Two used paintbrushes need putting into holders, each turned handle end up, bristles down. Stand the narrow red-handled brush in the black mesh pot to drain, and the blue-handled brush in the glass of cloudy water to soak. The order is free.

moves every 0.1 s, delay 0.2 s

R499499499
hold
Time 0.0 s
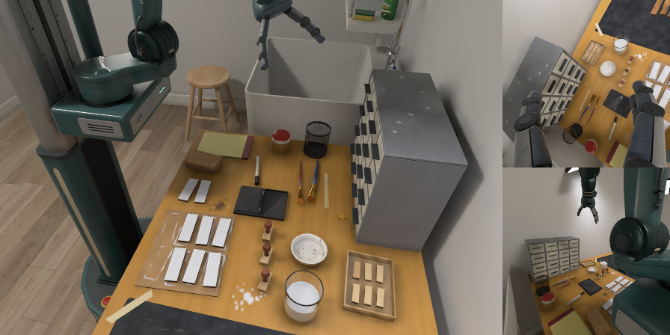C541 R521569417542576451410528466106t500437622i510562623m490562623e443526466

hold
R498500499
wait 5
R499500499500499500500t500501500i500499500m500499500
R501505501499495503500t500509500i500491500m500491500
R503511503497490507500t500512500i500488500m500488500
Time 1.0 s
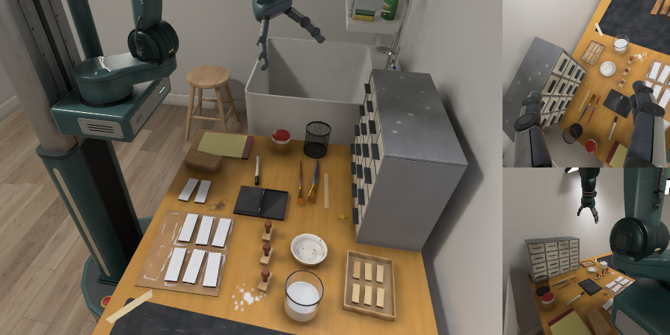C541 R521569417543576451410528466106t500437622i510562623m490562623e443526465

R505517506495484510500t500511499i500489499m500489499
R506522507494480512500t500508499i500490499m500490499
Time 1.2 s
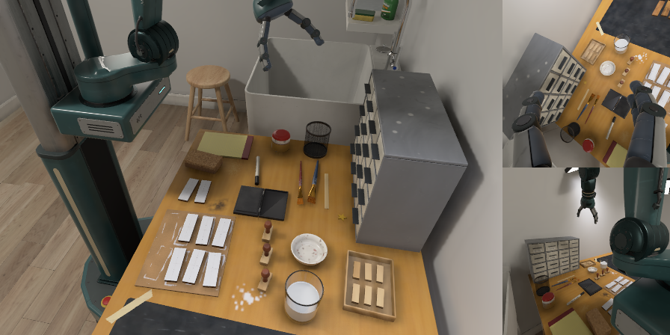C541 R521571418542577452411525461100t500442623i510556624m490556624e443526465

R507524508494478513500t500506500i500489496m500489496
R508525509494477513500t500506500i500488492m500488492
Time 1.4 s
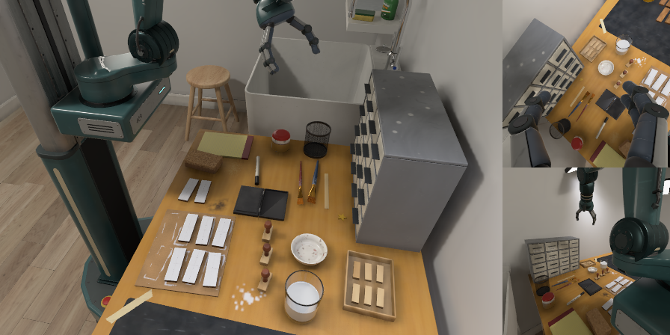C541 R523575420542579455415516449086t500449622i510549623m490549623e445527465

R508526509494477513500t500506498i500486487m500486487
R507526508494477512500t500507495i500488489m500488489
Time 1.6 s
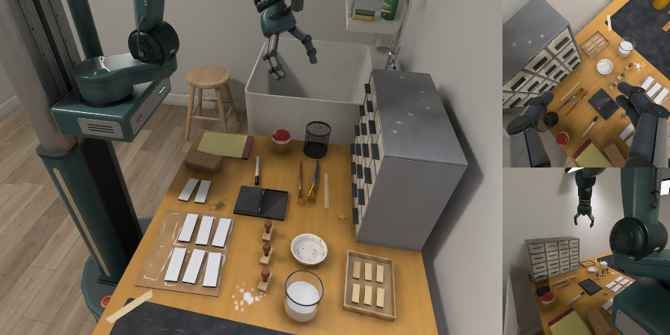C541 R525580422541581458424505435074t500453622i510542621m490542621e447527464

R508526508495476512500t500508492i500490494m500490494
R508526509495476512500t500509489i500490498m500490498
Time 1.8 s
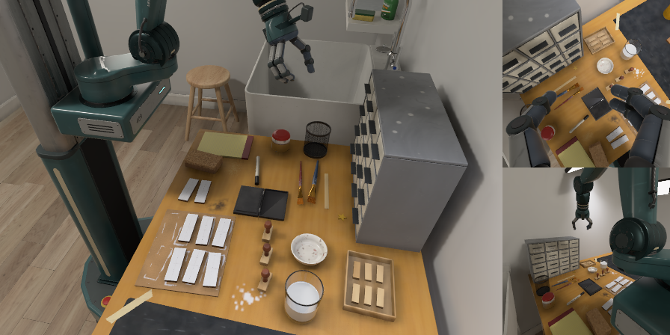C541 R527588424540583462440492421058t500458620i510530611m490530611e451527462

R508527509496476511500t500511490i500495499m500495499
R508527509496475510500t500509494i500495500m500495500
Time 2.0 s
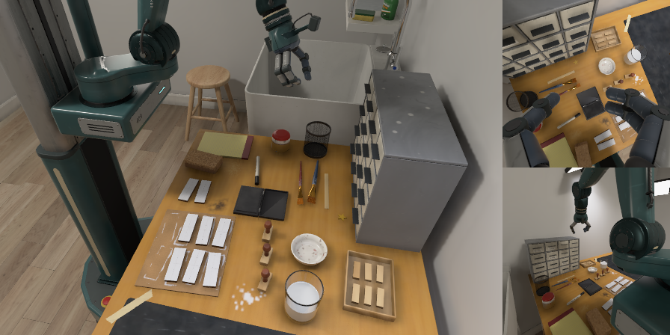C541 R529592426539585465452486414050t500463616i510527610m490527610e452528461

R508527508496475510500t500507498i500495500m500495500
R508528509496475510500t500506500
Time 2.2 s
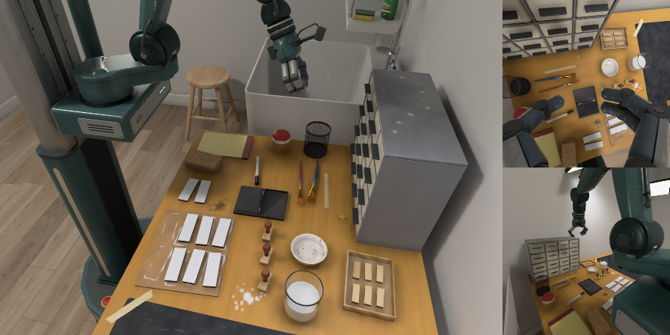C541 R531598428538587469469480407039t500469609i510523609m490523609e456528459

R509529509496475510500t500509500
R508529509497475509500t500507499i500498499m500498499
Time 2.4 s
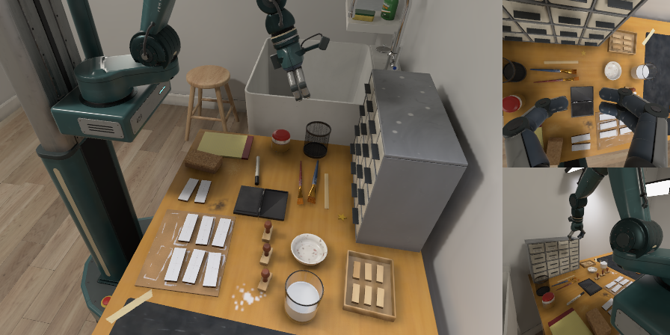C541 R533606431536590474494474404030t500474608i510519609m490519609e462530457

R508529509498474508500t500502500i500499500m500499500
R509530509498474508500t500500499i500497499m500497499
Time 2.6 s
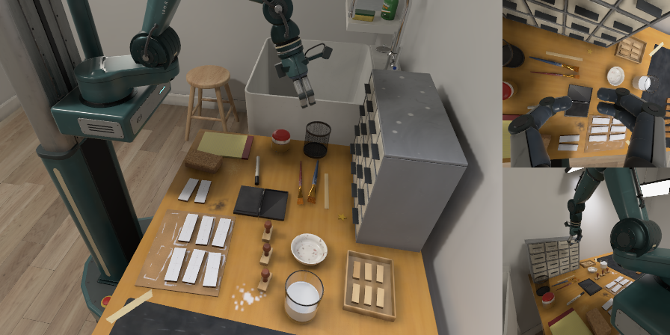C541 R536612433534591478514472405024t500480608i510518609m490518609e467532455

R509532509498474508500t500505497i500494498m500494498
R509533509498474507500t500501500i500499500m500499500
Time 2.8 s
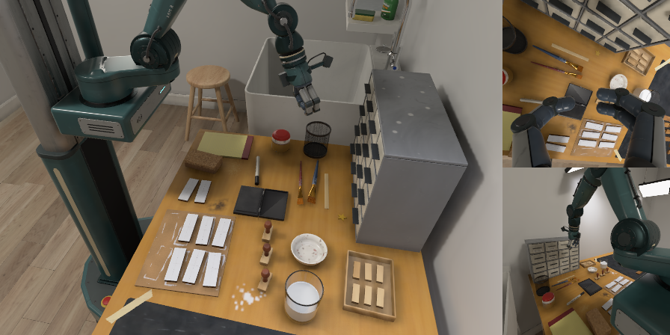C541 R537617434532593481529472409023t500480608i510518609m490518609e469533454

R509533509499475506500t500501501i500502501m500502501
R510535509500475506500
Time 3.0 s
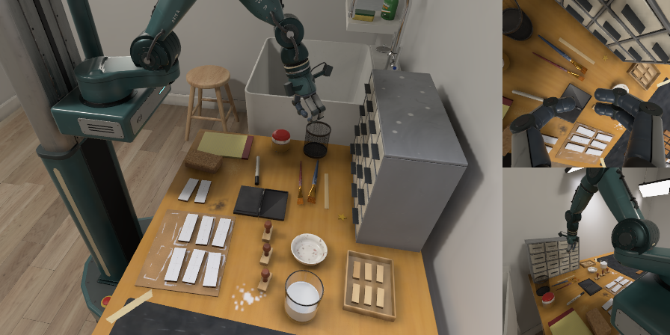C541 R539625437530594486547473416018t500482607i510514608m490514608e475536452

R510537509500474507500
R510539509500475506500
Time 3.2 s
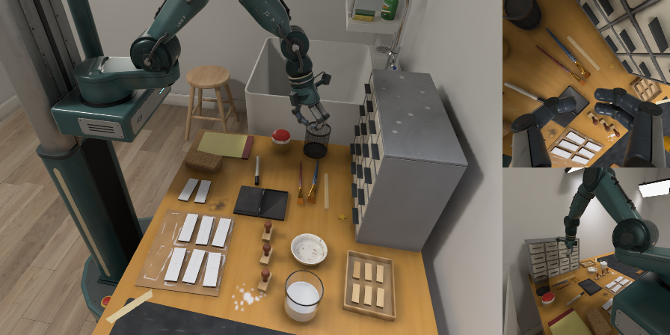C541 R542632439527596490563475427020t500482608i510516609m490516609e480540450

R510541509501476506500
R510544508502477506500
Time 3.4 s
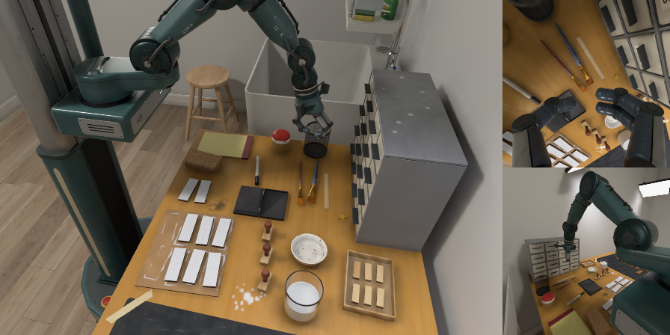C541 R544640441523597495577478440021t500482608i510517609m490517609e486545448

R510548506502479507500
R509550505502483507500
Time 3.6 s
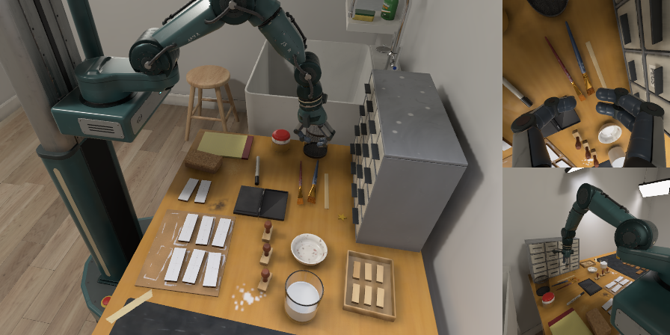C541 R546650443519598499587483455021t500482608i510517609m490517609e492553447

R507543504502489506500
R504532502502494504500
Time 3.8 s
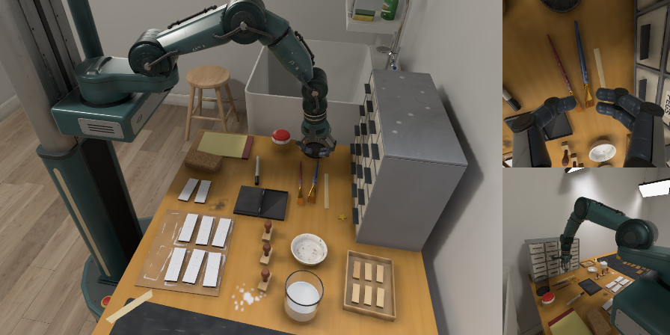C541 R549661445513599503594489468021t500482608i510517609m490517609e497563446

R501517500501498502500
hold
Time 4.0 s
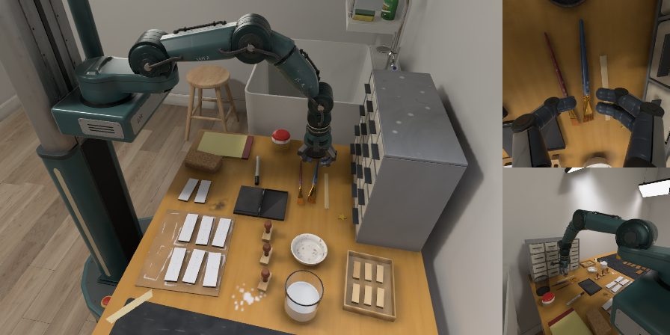C541 R550669446508600505596494474021t500482608i510517609m490517609e500574445

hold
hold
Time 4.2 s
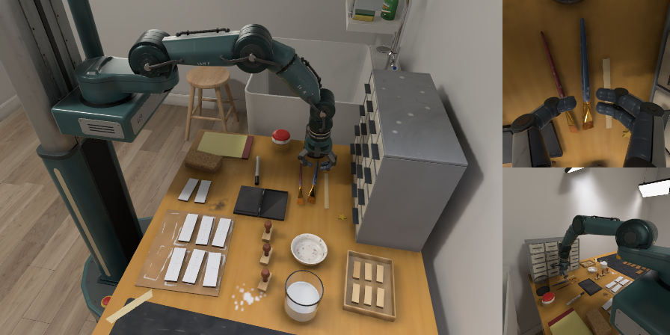C541 R551672446507600505597495475021t500482608i510517609m490517609e501579445

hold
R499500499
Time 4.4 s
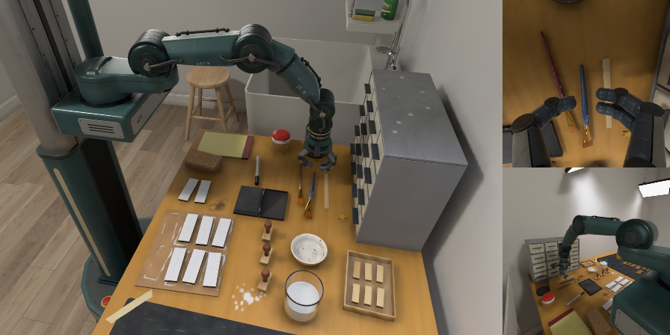C541 R550672446507600505597495475021t500482608i510517609m490517609e501579445

R497501494500500502500
R495503485499500505500
R493508479498500508500
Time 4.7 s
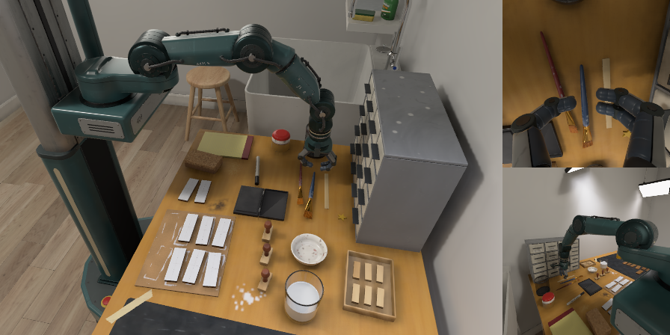C541 R551672446507600505597495475021t500482608i510517609m490517609e501580445

R493515477498499509500
R493520478498499508500
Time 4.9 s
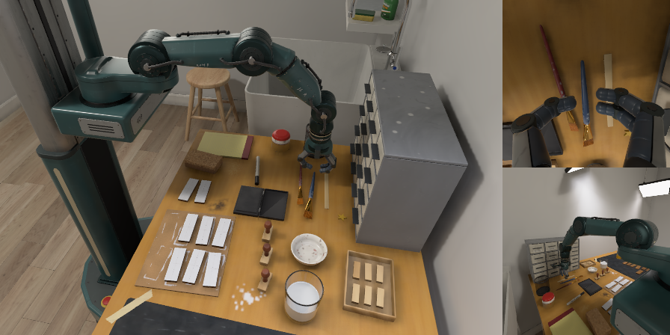C541 R550673443503600505597498475021t500482608i510517609m490517609e501582443

R494519485499500505500e488560494
R495513494e488546499
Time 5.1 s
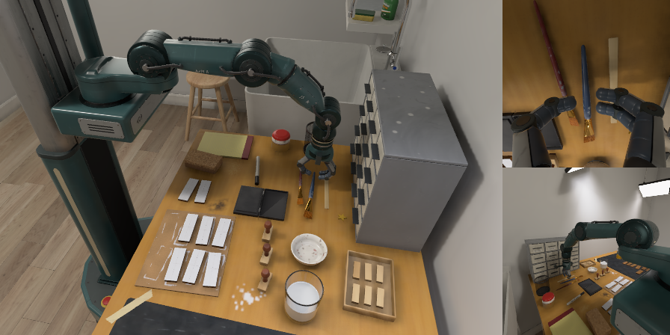C541 R548676438496600503597504476021t500482608i510517609m490517609e501589441

R496505499e494522501
Re499506500
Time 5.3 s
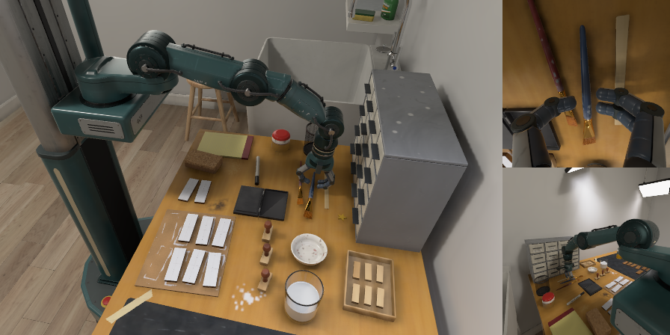C541 R547681435492600503597509476021t500482608i510517609m490517609e499602440

hold
hold
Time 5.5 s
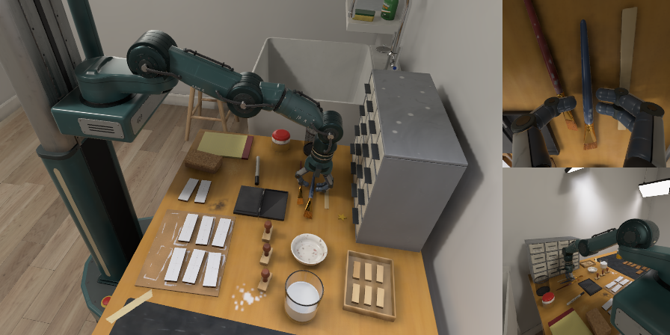C541 R547683434491600503597509476021t500482608i510517609m490517609e497607440

hold
hold
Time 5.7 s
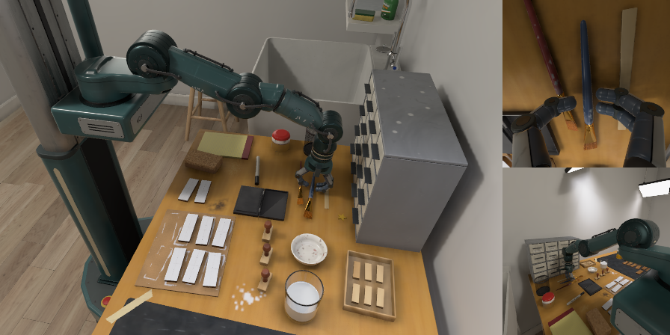C541 R547683434492600503597509476021t500482608i510517609m490517609e497607440

R498500500
R497501500
R497502500
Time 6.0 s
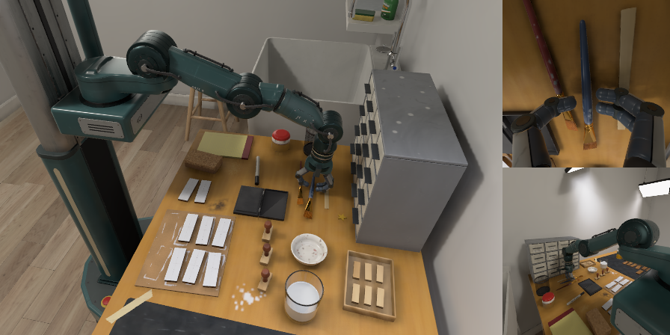C541 R547683434492600503597509476021t500482608i510517609m490517609e497607440

R497502500
hold
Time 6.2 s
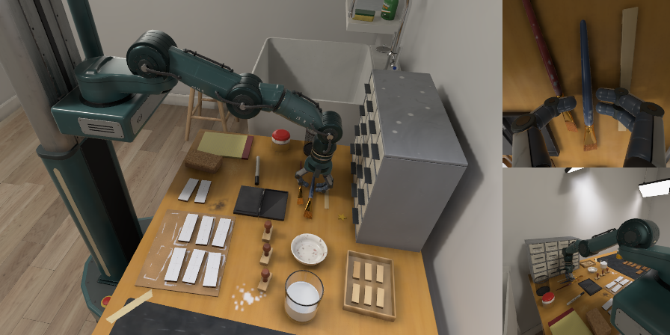C541 R547683434492600503597509476021t500482608i510517609m490517609e497607440

hold
Re503494500
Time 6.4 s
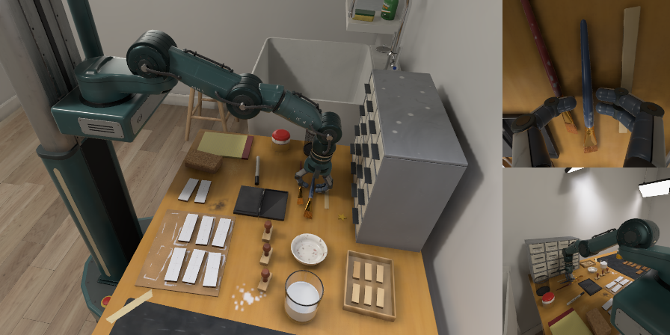C541 R546684435492600503597508476021t500482608i510517609m490517609e497608440

hold
hold
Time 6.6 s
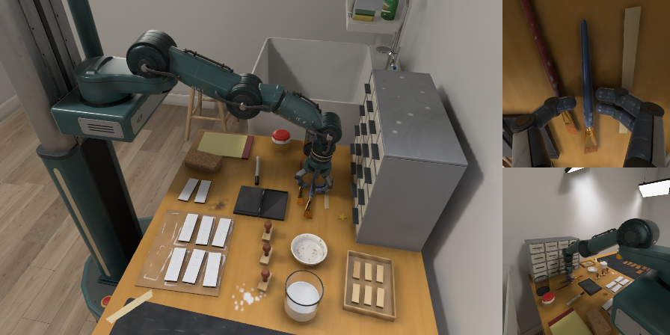C541 R546684435492600503597508476021t500482608i510517609m490517609e497608440

R499498499e500503500
Re502501500
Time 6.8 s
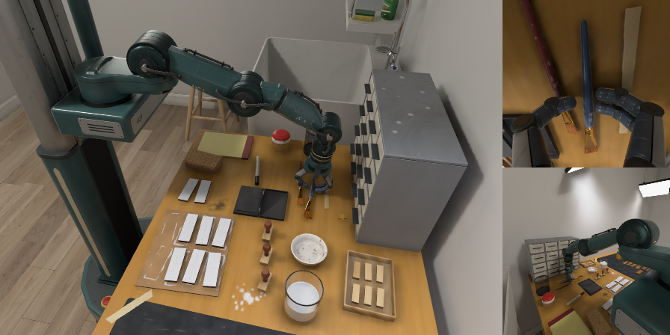C541 R546684435492600503597508476021t500482608i510517609m490517609e497606440

Re505491499
Re507486499
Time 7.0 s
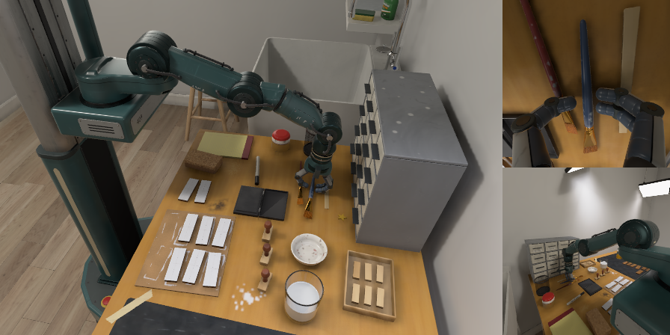C541 R547684434492600503597508476021t500482608i510517609m490517609e497606440

Re506489499
Re504493500
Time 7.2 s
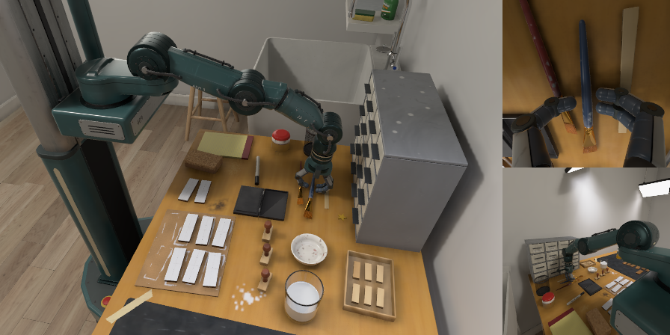C541 R547684434492600503597508476021t500482608i510517609m490517609e499603439

Re504495499
Re503497500
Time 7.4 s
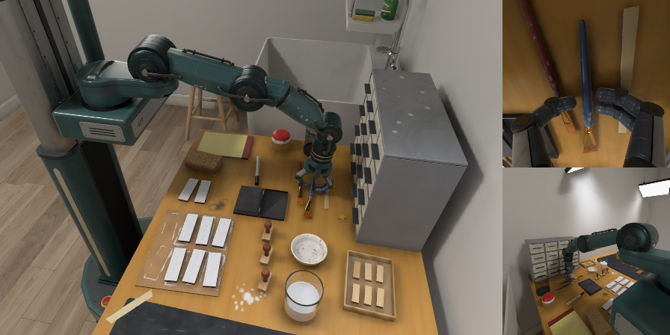C541 R547684434492600503597508476021t500482608i510517609m490517609e499602439

Re502498500
Re502499500
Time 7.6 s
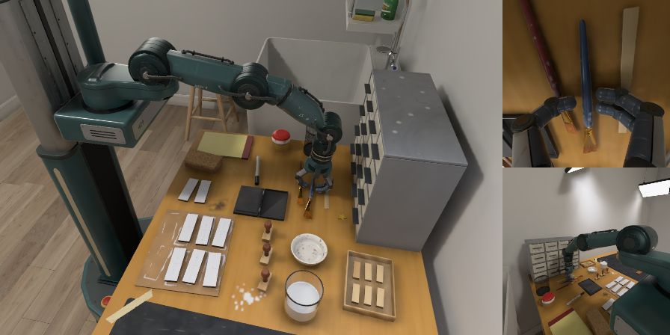C541 R547684434492600502597508476021t500482608i510517609m490517609e500600439

Re502500499
hold
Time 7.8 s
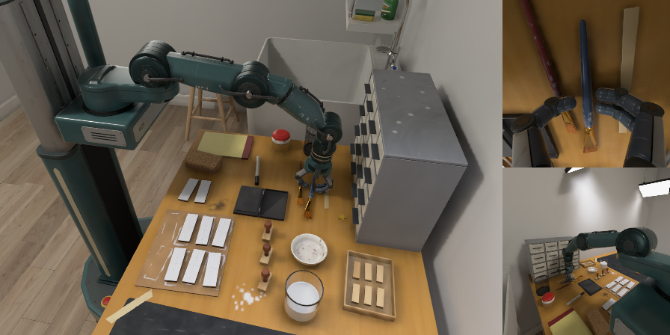C541 R547684434492600502597508476021t500482608i510517609m490517609e501599439

Re501502500
Re501502500
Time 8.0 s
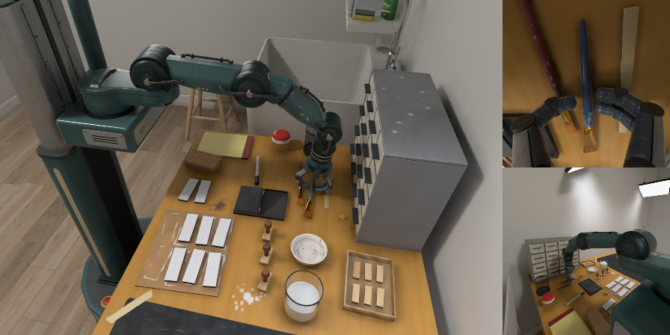C541 R547684434492600502597508476021t500482608i510517609m490517609e501599439

R498500500e501502500
hold
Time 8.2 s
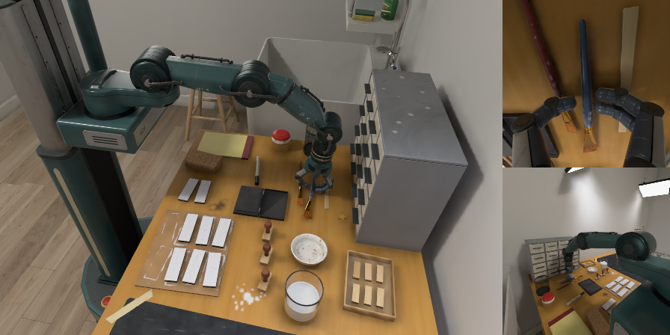C541 R547684434492600503597508476021t500482608i510517609m490517609e501599439

hold
hold
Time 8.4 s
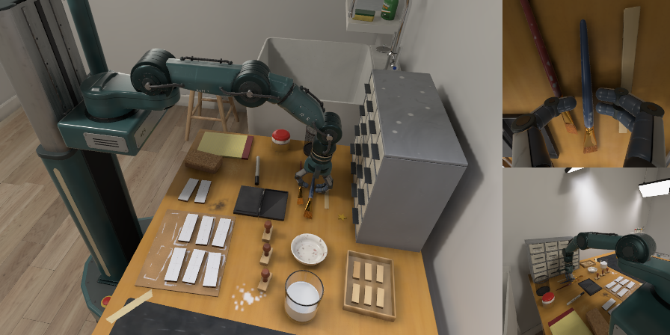C541 R547684435492600503597508476021t500482608i510517609m490517609e501599439

hold
hold
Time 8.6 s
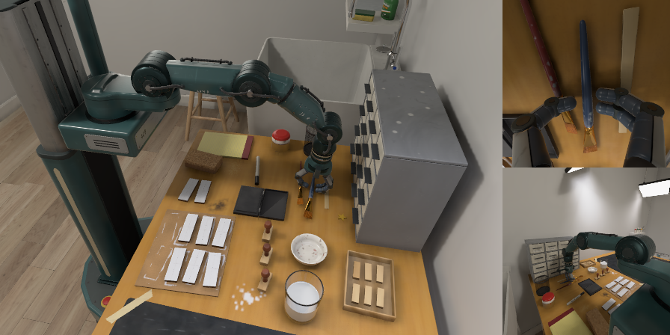C541 R547684435492600503597508476021t500482608i510517609m490517609e501599439

hold
R498501499
R498502499
R498503499
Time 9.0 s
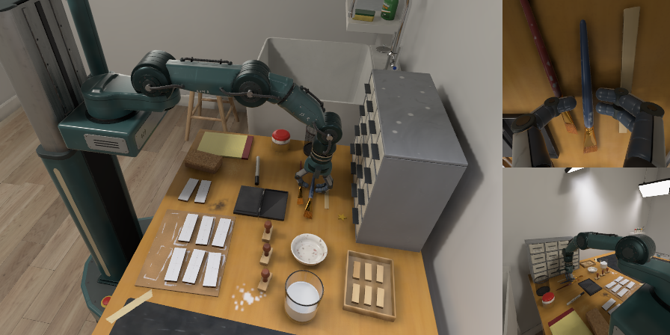C541 R547684435492600503597508476021t500482608i510517609m490517609e501599439

R498503500
R499503500
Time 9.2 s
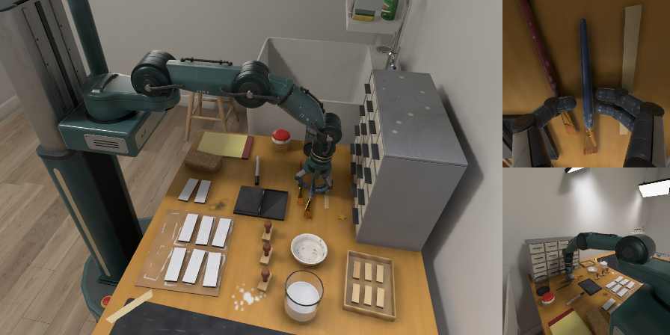C541 R546685434492600503597508476021t500482608i510517609m490517609e501599439

R499503500
R498503500
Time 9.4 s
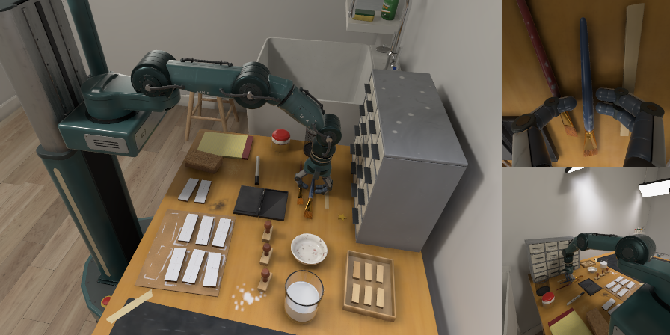C541 R547685434492600503597508476021t500482608i510517609m490517609e501600439

Rt500505501i500495500m500495500
hold
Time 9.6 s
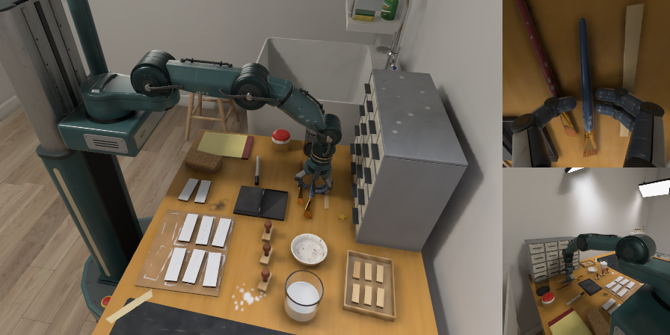C541 R547685434492600503597508476021t500482608i510517609m490517609e501601439

Ri500495500m500495500
R499502499t500504500i500495500m500495500
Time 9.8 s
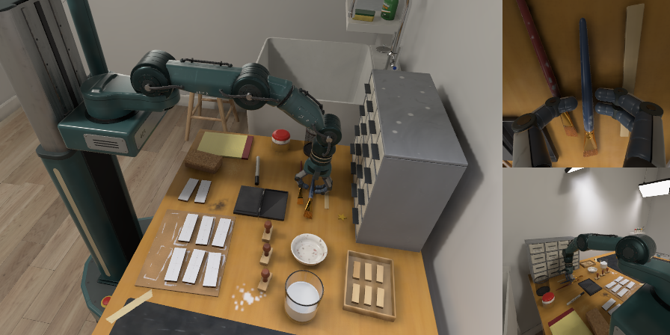C541 R546685435492600503597509476017t500484608i510515609m490515609e501601439

Ri500495500m500495500
Rt500504500i500495500m500497500
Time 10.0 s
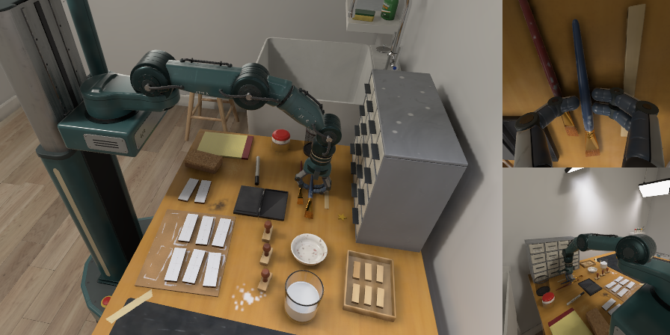C541 R546685435491600503597509476012t500486608i510512609m490512609e501601439

Rt500499500i500499500m500499500
R498503500t500501499i500499499m500498499
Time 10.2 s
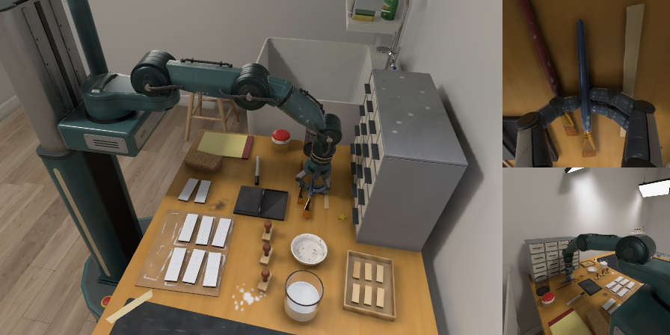C541 R547685434492600503597509476008t500487608i510510610m490510610e501601439

Rt500503498i500497498m500496498
R498502500t500505498i500496498m500496498
